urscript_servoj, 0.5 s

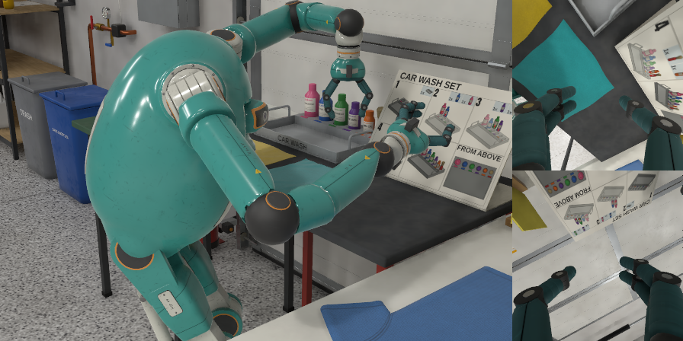R joints 45 61 -31 117 1 -2 -4, 559 -95 1054, 63 77 14, -75 55 36, 63, tips 0 -40 146, 12 39 147, -12 39 147. L joints 100 79 -64 125 -77 92 69, 399 215 989, 1 0 -100, 100 -1 1, 62, tips 0 40 146, 12 -39 146, -12 -39 147. Torso joints 436. Base. Camera 218 -1568 1468, -3 94 -34, 100 3 -1
servoj([0.7913, 1.0715, -0.5353, 2.0466, 0.0198, -0.0265, -0.0685]) # right
rq_move(128) # right
set_thumb([0.000, -0.040, 0.146]) # right
set_index([0.012, 0.039, 0.147]) # right
set_middle([-0.012, 0.039, 0.147]) # right
servoj([1.7513, 1.3840, -1.1242, 2.1750, -1.3412, 1.6045, 1.2036]) # left
rq_move(129) # left
set_thumb([0.000, 0.040, 0.146]) # left
set_index([0.012, -0.039, 0.146]) # left
set_middle([-0.012, -0.039, 0.147]) # left
set_torso([0.436])
set_base([0.000, 0.000, 0.0000])

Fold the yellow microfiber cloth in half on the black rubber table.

servoj([1.1876, 0.9816, -0.8416, 2.0090, 0.4507, -0.4543, -0.4118]) # right
rq_move(129) # right
set_thumb([0.000, -0.041, 0.146]) # right
servoj([1.7484, 1.3838, -1.1252, 2.1751, -1.3427, 1.6016, 1.2027]) # left
rq_move(128) # left
set_middle([-0.012, -0.040, 0.147]) # left
set_torso([0.437])
set_base([0.000, 0.000, 0.0001])
